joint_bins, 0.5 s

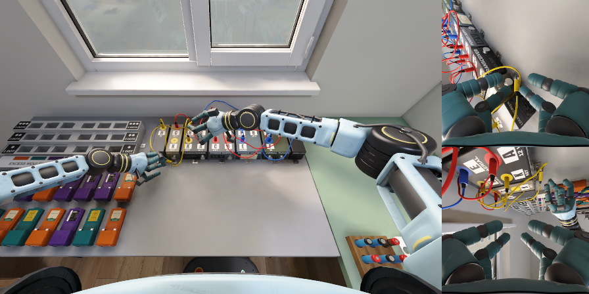R joints 74 27 -93 86 100 -21 -117, 555 92 187, 30 82 -50, -94 34 0, 33, tips 19 -24 109, 19 25 109, -19 17 131, -19 -17 131. L joints 64 71 -100 100 127 -23 -68, 473 230 51, 36 -63 -69, -38 58 -72, 32, tips 19 24 109, 19 -24 109, -19 -16 131, -19 15 131. Torso joints 724. Base. Head 0 53. Camera 128 1 636, 60 0 -80, 0 -100 0

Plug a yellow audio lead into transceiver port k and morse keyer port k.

128 128 128 128 128 128 128 72 128 128 128 128 128 128 128 128 128 128 128 128 120 116 137 108 140 122 114 73 128 128 128 128 128 128 128 128 128 128 128 128 128 128 128 128 128 128
